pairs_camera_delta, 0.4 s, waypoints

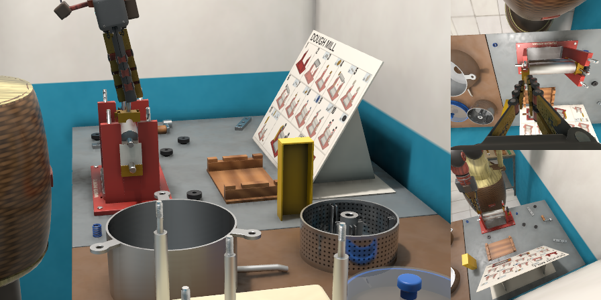R -175 -108 1340, 18 93 33, -20 -29 94, 7. Camera 523, -1 -95 -30

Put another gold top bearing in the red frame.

position x=+0 y=+7 z=+3 rotation rx=-0.1 ry=+0.0 rz=+0.0 grip=-7
